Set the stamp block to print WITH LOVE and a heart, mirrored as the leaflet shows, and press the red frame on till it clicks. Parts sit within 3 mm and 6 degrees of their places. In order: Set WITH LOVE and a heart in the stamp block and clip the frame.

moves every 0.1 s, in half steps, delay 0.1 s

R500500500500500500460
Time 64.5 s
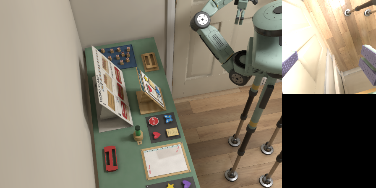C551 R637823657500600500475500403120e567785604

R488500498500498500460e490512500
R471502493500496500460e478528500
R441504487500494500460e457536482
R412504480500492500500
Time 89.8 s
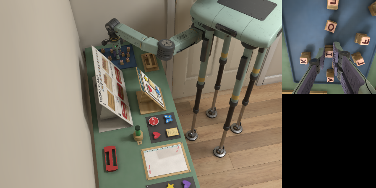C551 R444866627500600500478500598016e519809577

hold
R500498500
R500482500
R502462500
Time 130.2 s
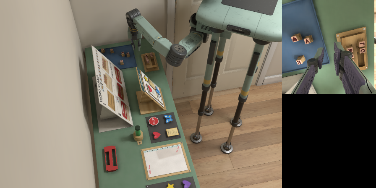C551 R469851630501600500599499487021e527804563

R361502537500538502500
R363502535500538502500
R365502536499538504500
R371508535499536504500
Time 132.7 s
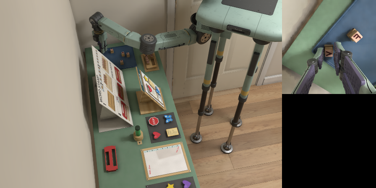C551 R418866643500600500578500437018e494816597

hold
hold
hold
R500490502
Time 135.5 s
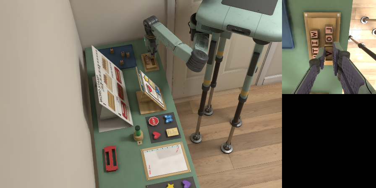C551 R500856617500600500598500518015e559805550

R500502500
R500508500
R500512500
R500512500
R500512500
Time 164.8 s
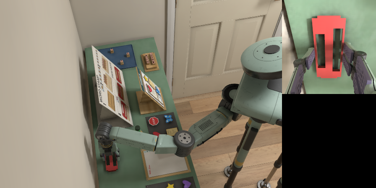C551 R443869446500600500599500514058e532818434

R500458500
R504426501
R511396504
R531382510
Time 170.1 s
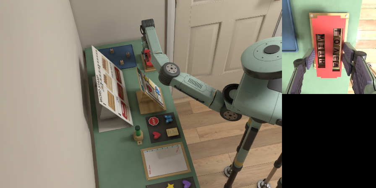C551 R496860617501600500598499518058e521808530

R500512500
R500512500
R500512500
R502512500
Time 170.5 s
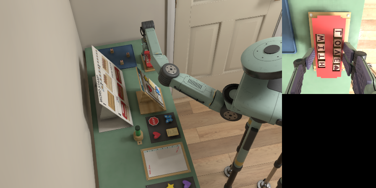C551 R496863617501600500598499518058e521809530

R500512500
R500510500
R500510500
R500514500
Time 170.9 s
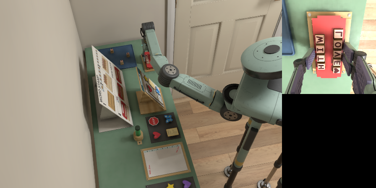C551 R496864617500600500598500518058e521810530

R500520500
R500524500
R500528500
R500530500
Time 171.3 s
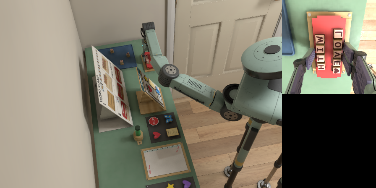C551 R496865617500600501598500518058e521810530

hold
hold
R498520500
R498512500
R498506500
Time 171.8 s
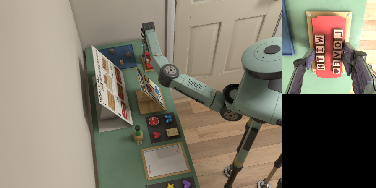C551 R496865617500600500598500518058e521810530

R500500500
R500496500
R500494500
hold
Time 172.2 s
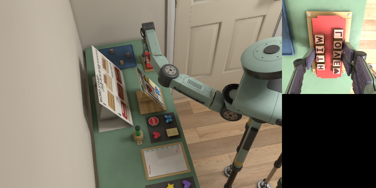C551 R496864617501600500598499518058e521810530

R500496500
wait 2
R500500500
R500502500
hold
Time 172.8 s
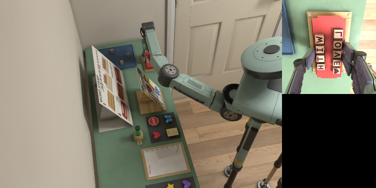C551 R496864617501600500598499518058e521810530

R500502500
hold
hold
R500500500500500500516
hold
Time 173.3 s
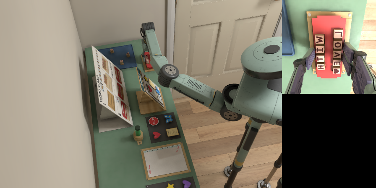C551 R496865617501600500598499518058e520810530

hold
hold
hold
hold
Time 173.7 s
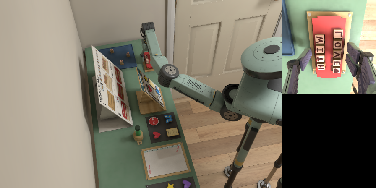C551 R496865617501600500598499518074e521810530

R500500500
R500490500
R500474500
R502450498
R505432495
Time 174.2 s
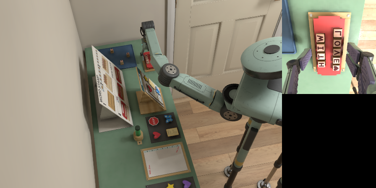C551 R496859617501600500598499518074e521808530

R510420488
R516420481
R521430473
R524448472
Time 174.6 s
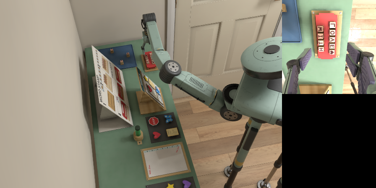C551 R499843613500600501598500518074e523799527

R519468475498500500500
R514482482
R508494491
hold
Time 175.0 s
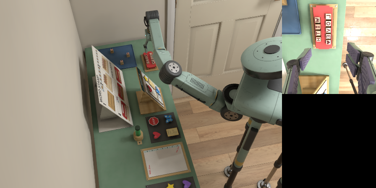C551 R502838609500600500598500518074e522796523

R500500500
hold
hold
hold
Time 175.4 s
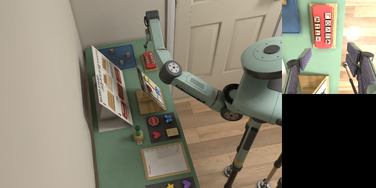C551 R503838609500600500598500518074e523796523

hold
hold
hold
hold
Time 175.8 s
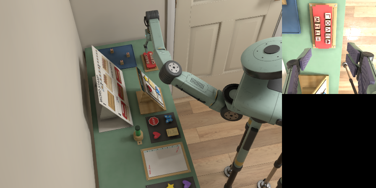C551 R503838609500600500598500518074e523796523

done
